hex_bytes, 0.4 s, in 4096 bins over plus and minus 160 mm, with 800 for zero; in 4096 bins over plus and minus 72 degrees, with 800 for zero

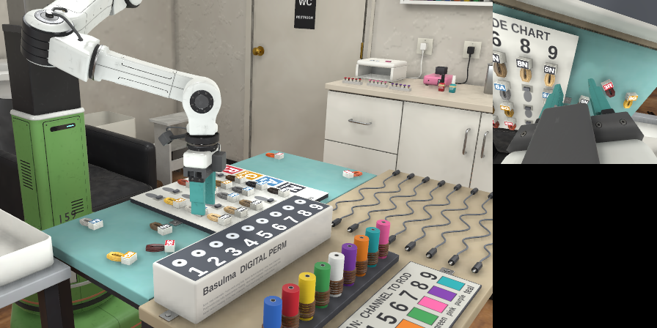R -83 419 1007, 1 100 0, -27 0 -96, 50. Base. Camera 494, 1 31 95, 100 -2 0

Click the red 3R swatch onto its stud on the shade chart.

629B129218027FC642773800800800
